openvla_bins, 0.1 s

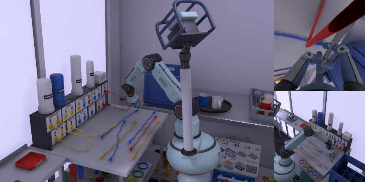R -7 133 2213, 25 71 66, 51 -67 53, 28, tips 0 29 102, 17 9 146, -17 9 147. Base. Camera 889, 2 -94 -33

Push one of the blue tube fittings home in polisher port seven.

128 133 131 128 128 128 50 128 128 128 128 128 128 128 128 128 128 128 128
